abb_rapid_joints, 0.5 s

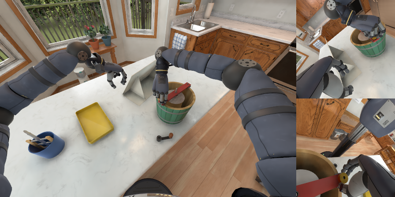R joints 92 15 -102 62 126 -105 -127, 517 -94 225, 0 0 -100, -100 9 0, 25, tips 15 26 124, 24 65 125, 6 65 125, -10 43 55, -22 42 51. L joints 76 44 -64 99 81 -70 1, 569 135 293, 0 0 -100, -64 77 0, 34, tips 15 -23 124, 23 -71 126, 6 -71 126, -10 -40 67, -22 -39 60. Torso joints 873. Base. Head -2 48. Camera 129 -2 663, 67 -3 -74, -4 -100 0
T_ROB_R: MoveAbsJ [92.4,15.5,-101.5,61.7,126.1,-105.0,-127.3], vmax, fine, tool0;
T_ROB_R: g_MoveTo 24.8;
T_ROB_R: Set_thumb [15.4,25.6,124.2];
T_ROB_R: Set_index [24.4,65.4,125.3];
T_ROB_R: Set_middle [6.1,65.4,125.0];
T_ROB_R: Set_ring [-9.9,43.1,55.5];
T_ROB_R: Set_little [-21.7,41.6,50.7];
T_ROB_L: MoveAbsJ [75.5,44.5,-64.0,99.4,81.1,-70.1,1.4], vmax, fine, tool0;
T_ROB_L: g_MoveTo 33.7;
T_ROB_L: Set_thumb [15.0,-22.6,124.4];
T_ROB_L: Set_index [23.3,-71.5,125.8];
T_ROB_L: Set_middle [6.0,-71.1,125.5];
T_ROB_L: Set_ring [-10.1,-40.2,66.5];
T_ROB_L: Set_little [-21.7,-38.7,60.0];
Set_torso [873.4];
Set_base [0.0,0.0,0.0];
Set_head [-2.1,48.0];

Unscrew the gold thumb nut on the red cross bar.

T_ROB_R: MoveAbsJ [93.6,33.9,-101.6,82.2,130.7,-69.8,-78.1], vmax, fine, tool0;
T_ROB_R: g_MoveTo 35.8;
T_ROB_R: Set_thumb [15.7,20.8,124.2];
T_ROB_R: Set_index [24.5,70.8,125.3];
T_ROB_R: Set_middle [6.1,71.5,124.9];
T_ROB_R: Set_ring [-9.9,41.0,60.7];
T_ROB_R: Set_little [-21.8,40.0,55.3];
T_ROB_L: MoveAbsJ [75.7,44.7,-64.2,99.5,81.3,-69.9,1.3], vmax, fine, tool0;
T_ROB_L: g_MoveTo 34.3;
T_ROB_L: Set_thumb [15.2,-22.3,124.5];
T_ROB_L: Set_index [23.2,-71.6,125.9];
T_ROB_L: Set_middle [6.0,-71.7,125.3];
T_ROB_L: Set_ring [-10.1,-40.2,66.6];
T_ROB_L: Set_little [-21.1,-38.7,59.4];
